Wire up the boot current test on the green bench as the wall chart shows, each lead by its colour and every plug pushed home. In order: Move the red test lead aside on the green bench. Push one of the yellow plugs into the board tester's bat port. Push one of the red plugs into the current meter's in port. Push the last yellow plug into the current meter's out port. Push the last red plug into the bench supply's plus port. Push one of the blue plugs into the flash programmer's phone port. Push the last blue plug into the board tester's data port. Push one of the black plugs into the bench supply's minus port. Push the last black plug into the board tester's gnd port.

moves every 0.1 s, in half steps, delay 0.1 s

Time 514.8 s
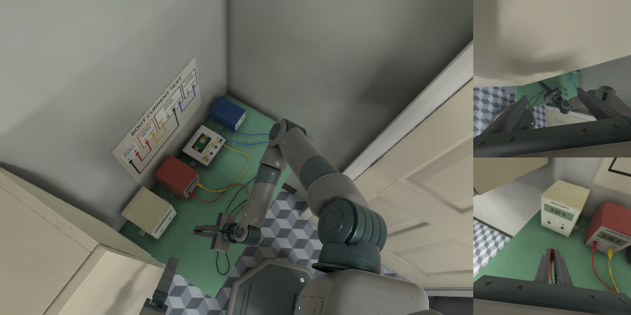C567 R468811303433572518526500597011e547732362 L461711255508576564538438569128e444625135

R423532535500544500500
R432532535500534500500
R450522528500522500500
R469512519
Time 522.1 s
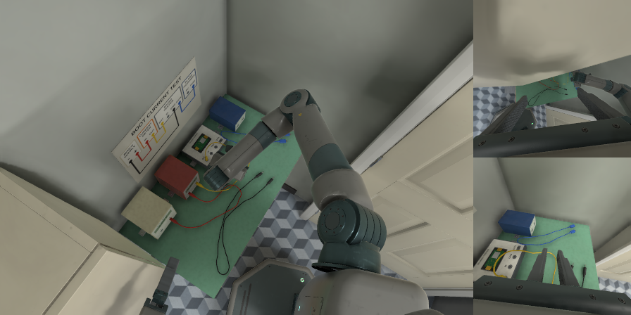C567 R515793377537571560585501447026e555710377 L461711255508576564538438569128e444625135

R572512570500550500500
R570514569499550502500
R570518569499550502500
R569520566499552502500
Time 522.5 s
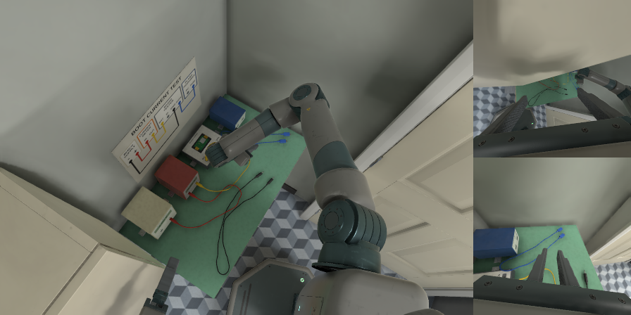C567 R528796391554571545563501422026e563704380 L461711255508576564538438569128e444625135

R567522565499552502500
R568526564500552500500
R566530563500550500500
R566534563500550500500
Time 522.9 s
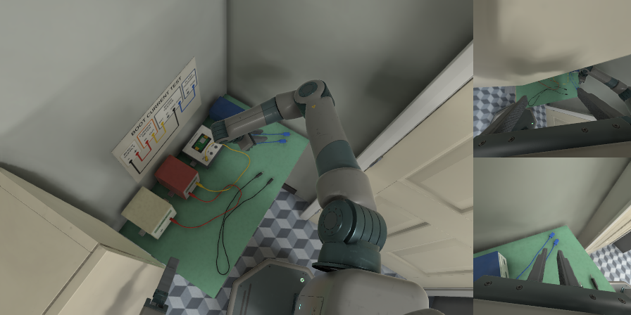C567 R539801402565571526537500407026e565703380 L462711255508576564538438569128e444625135

R563540559499550502500
R563548555501550503500
R558556546501542503500
R551562538502532501500
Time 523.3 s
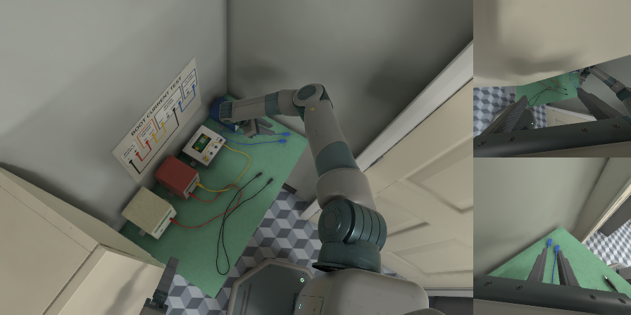C567 R549809411569572506509500400026e564708378 L462711255508576564538438569128e444625135

R537554525502520501500
R525540513
R513522506502504501500
hold
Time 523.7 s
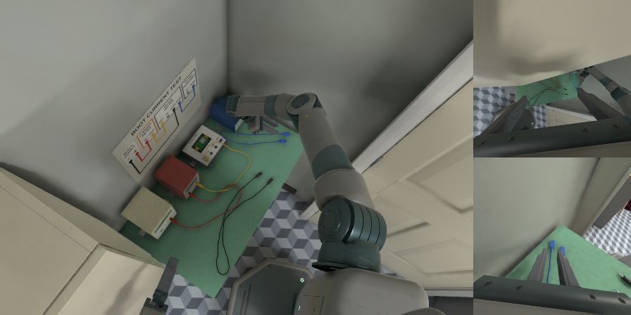C567 R554817415569572500499500400026e561714375 L461711255508576564538438569128e444625134

hold
hold
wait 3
R510498498501500498500
R522502499501500494500
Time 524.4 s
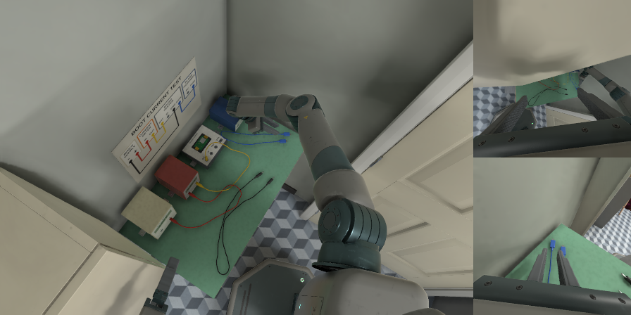C567 R555817415569572500499500400026e560714375 L462711255508576564538438569128e444625135

R545514498500500485500
R561528497499500478500
R562536495499498478500
R548536495498498484500
